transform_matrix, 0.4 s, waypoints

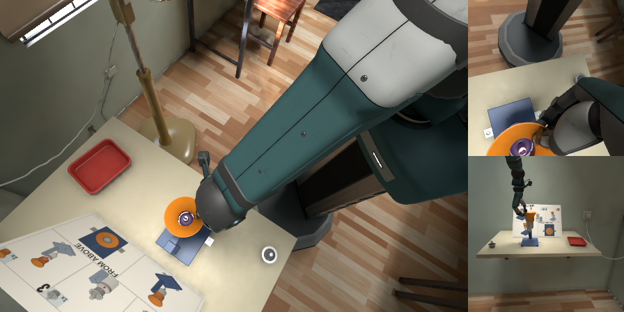R 526 128 217, 59 -13 -80, -78 17 -60, 0, tips 15 41 124, 21 55 125, 4 55 125. Base. Camera 531 220 787, -18 -36 -92, -97 20 11
matrix: -0.218 -0.779 0.588 0.526 -0.976 0.174 -0.132 0.128 0.000 -0.603 -0.798 0.217; gripper: 0.000; thumb: 0.015 0.041 0.124; index: 0.021 0.055 0.125; middle: 0.004 0.055 0.125
base: 0.000 0.000 0.000

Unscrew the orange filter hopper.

matrix: 0.095 -0.793 0.601 0.525 -0.996 -0.075 0.058 0.117 -0.001 -0.604 -0.797 0.217; thumb: 0.017 0.059 0.117; index: 0.020 0.043 0.121; middle: 0.004 0.048 0.122
base: -0.001 0.000 -0.001
